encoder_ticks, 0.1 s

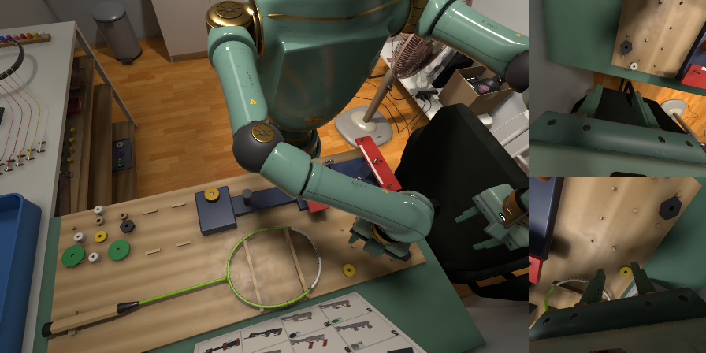R joints 98 9 -99 67 -118 96 -103, 576 -39 104, -1 0 -100, 76 65 0, 47. L joints 105 22 -94 62 129 -109 -15, 627 167 192, 0 0 -100, -100 1 0, 53. Torso joints 263. Base. Camera 658 -339 733, -46 16 -87, 28 96 3
3162,2153,921,2805,709,3142,881,47,3243,2297,975,2758,3520,813,1875,53,263,0,0,2048

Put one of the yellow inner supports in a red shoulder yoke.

3119,2137,920,2690,705,3104,894,47,3243,2297,975,2758,3520,813,1875,53,263,0,0,2048
